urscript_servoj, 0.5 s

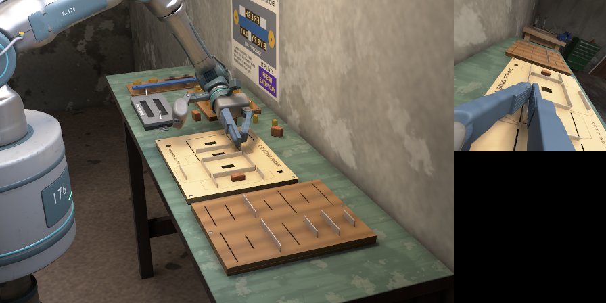R joints -51 70 78 -57 85 -30, 525 277 35, 38 -85 -36, -91 -42 3, 1. Torso joints 268. Base. Camera 680 -1115 651, -12 90 -42, 99 12 -3
servoj([-0.8843, 1.2298, 1.3547, -0.9934, 1.4831, -0.5232])
rq_move(253)
set_torso([0.268])
set_base([0.000, 0.000, 0.0000])

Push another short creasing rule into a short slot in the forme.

servoj([-0.8829, 1.2508, 1.3369, -0.9945, 1.4810, -0.5213])
rq_move(254)
set_base([0.000, 0.000, 0.0001])
